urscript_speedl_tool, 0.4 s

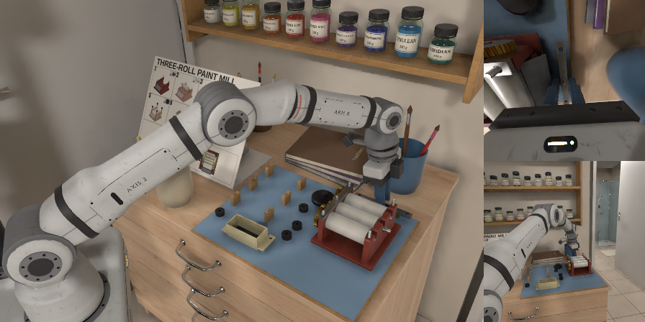R 300 673 782, 11 99 -8, 63 -1 78, 20. Camera 722, -4 57 82, 100 7 0

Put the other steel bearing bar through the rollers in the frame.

speedl(in_tool([0.001, -0.001, 0.020, 0.00, 0.00, 0.00]), a=5)
rq_move(208)
